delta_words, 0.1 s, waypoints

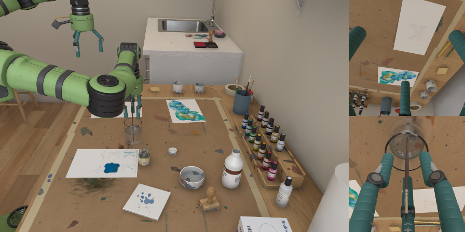R -135 497 870, 1 100 0, -84 1 -55, 38. L -335 329 1044, 0 100 0, -75 0 67, 102. Camera 622, 2 50 87, 100 -4 0

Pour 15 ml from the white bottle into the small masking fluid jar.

R down 1 away 1 tipleft 1 open 1 L right 0
